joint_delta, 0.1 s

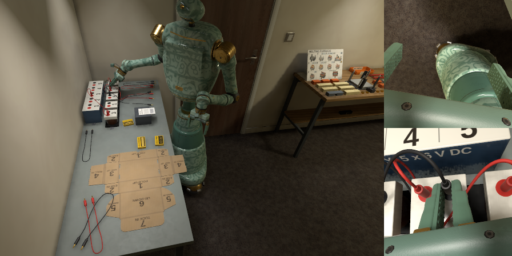R joints -37 16 45 108 45 -49 19, 207 -610 113, 56 -43 -71, -62 -79 0, 11. L joints -14 15 -9 132 55 -127 63, 282 237 121, 19 0 -98, 0 -100 1, 110. Torso joints 479. Base. Camera 1256 755 1036, -67 -38 -64, -53 84 6

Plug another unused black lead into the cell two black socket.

R501501499498500499500489 L500500500500500499501500 B500500500
